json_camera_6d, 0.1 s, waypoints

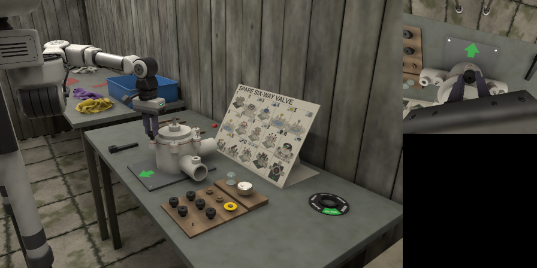R -176 -10 1082, 4 93 36, -84 -17 51, 25. Base. Camera 1310, -3 -93 -37
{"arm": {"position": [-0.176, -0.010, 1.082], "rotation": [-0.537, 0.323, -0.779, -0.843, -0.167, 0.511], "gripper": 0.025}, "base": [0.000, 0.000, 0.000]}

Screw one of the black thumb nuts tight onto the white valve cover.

{"arm": {"position": [-0.177, -0.009, 1.082], "rotation": [-0.998, 0.056, -0.040, -0.058, -0.365, 0.929], "gripper": 0.016}, "base": [0.000, 0.000, 0.000]}
